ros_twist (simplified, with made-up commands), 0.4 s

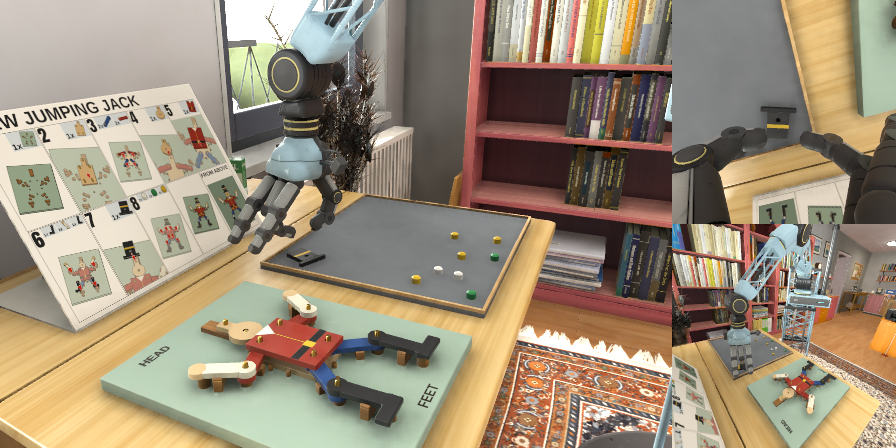R 744 -309 68, 2 2 -100, 89 45 3, 38, tips 0 -32 158, 30 125 157, 0 29 160, -30 124 157. Base. Camera 931 579 421, -25 -90 -35, -96 28 -1

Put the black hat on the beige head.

twist: {linear: {x: -0.002, y: -0.021, z: -0.055}, angular: {x: 0.00, y: 0.00, z: -0.03}}
gripper: {position: 0.038}
thumb: {thumb_x: 0.000, thumb_y: 0.000, thumb_z: 0.000}
index: {index_x: 0.000, index_y: 0.000, index_z: 0.000}
middle: {middle_x: 0.000, middle_y: 0.000, middle_z: 0.000}
ring: {ring_x: 0.000, ring_y: 0.000, ring_z: 0.000}
cmd_vel: {linear: {x: 0.000, y: 0.000}, angular: {z: 0.000}}
